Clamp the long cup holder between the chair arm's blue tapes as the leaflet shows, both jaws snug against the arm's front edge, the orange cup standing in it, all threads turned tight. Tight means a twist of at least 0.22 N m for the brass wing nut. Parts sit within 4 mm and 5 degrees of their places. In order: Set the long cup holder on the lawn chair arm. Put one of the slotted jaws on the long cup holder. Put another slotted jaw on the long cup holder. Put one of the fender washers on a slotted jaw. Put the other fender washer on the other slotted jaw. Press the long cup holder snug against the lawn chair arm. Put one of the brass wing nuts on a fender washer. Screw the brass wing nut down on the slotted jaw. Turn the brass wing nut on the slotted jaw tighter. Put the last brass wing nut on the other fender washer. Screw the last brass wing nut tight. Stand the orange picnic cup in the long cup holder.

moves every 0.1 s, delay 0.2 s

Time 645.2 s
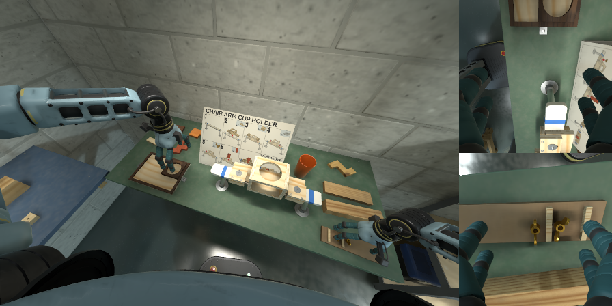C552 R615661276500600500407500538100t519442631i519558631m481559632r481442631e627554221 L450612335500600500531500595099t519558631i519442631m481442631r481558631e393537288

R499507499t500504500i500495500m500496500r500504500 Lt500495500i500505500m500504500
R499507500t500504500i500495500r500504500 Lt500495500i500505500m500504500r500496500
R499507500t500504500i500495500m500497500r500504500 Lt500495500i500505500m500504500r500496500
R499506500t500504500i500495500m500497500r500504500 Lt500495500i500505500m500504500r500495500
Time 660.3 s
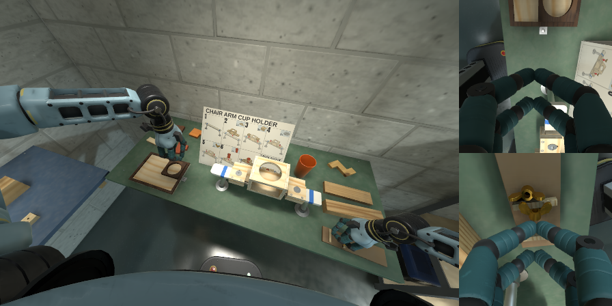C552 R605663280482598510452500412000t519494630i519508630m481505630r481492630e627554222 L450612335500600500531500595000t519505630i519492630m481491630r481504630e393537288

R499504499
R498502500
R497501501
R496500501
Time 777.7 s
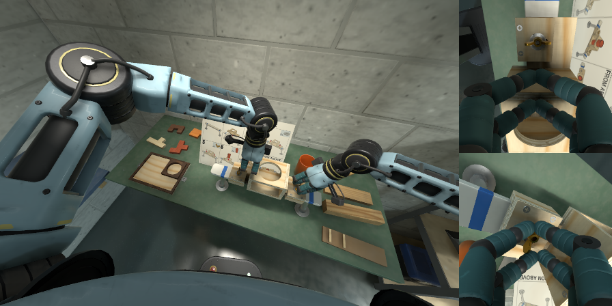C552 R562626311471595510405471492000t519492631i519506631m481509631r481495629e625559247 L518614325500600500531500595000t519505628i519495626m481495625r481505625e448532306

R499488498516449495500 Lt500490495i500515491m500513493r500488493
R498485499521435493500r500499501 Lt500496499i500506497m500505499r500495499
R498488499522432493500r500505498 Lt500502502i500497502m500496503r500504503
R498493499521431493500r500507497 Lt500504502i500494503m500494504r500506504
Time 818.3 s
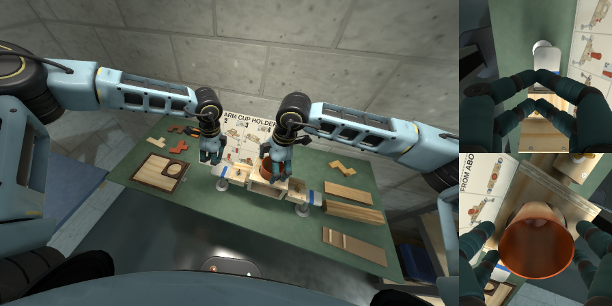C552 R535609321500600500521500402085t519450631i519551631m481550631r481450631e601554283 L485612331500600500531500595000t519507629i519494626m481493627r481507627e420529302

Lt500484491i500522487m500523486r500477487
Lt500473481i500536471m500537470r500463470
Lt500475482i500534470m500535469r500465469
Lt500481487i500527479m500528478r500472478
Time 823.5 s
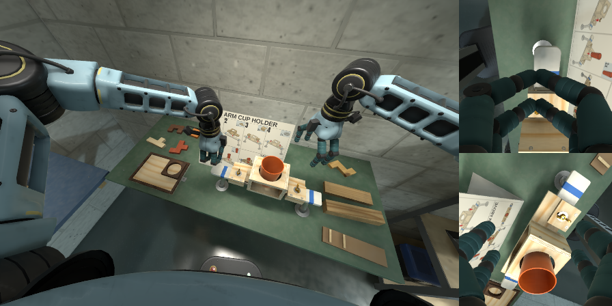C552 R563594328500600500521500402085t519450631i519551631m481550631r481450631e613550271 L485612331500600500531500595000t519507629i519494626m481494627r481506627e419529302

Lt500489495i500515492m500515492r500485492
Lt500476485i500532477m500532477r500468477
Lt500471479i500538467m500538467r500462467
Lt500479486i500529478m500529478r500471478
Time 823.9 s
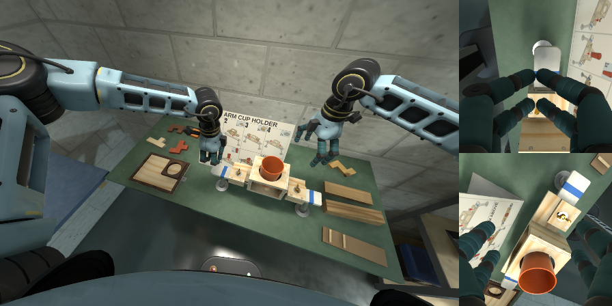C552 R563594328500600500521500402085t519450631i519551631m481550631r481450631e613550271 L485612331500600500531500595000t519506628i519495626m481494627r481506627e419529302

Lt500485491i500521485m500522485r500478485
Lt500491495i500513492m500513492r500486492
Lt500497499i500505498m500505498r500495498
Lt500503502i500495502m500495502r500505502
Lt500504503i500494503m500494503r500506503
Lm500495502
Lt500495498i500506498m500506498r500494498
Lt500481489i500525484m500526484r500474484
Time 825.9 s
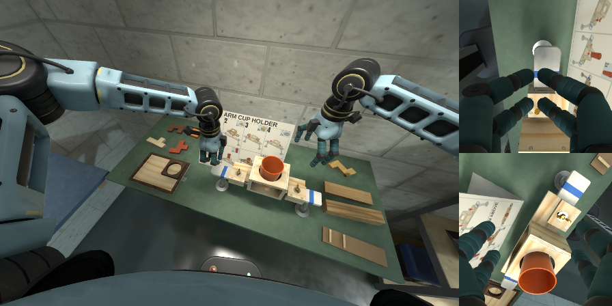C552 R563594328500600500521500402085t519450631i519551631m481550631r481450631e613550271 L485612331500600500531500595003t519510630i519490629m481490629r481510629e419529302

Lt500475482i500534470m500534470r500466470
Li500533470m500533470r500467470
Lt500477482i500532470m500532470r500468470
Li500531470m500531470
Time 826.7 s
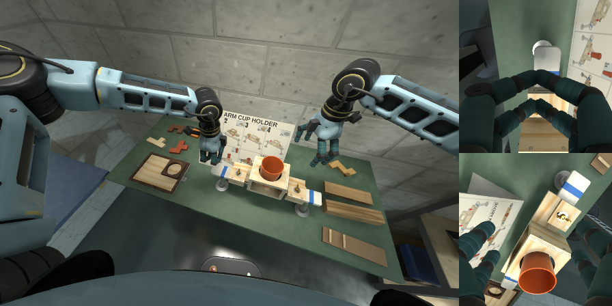C552 R563594328500600500521500402085t519450631i519551631m481550631r481450631e613550271 L485612331500600500531500595000t519505627i519496625m481496626r481505626e419529302

Li500528474
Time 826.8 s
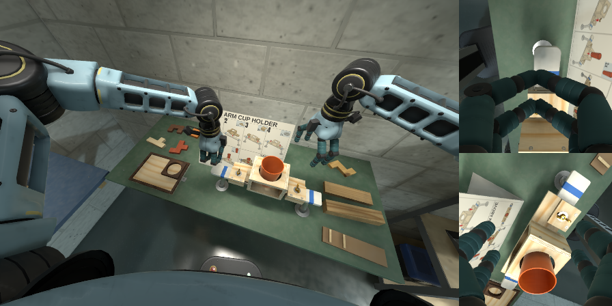C552 R563594328500600500521500402085t519450631i519551631m481550631r481450631e613550271 L485612331500600500531500595000t519505626i519496624m481496625r481505626e419529302

Lm500529473r500471473
hold
hold
hold
hold
hold
hold
hold
hold
hold
hold
hold
hold
hold
hold
hold
Lt500479485
done
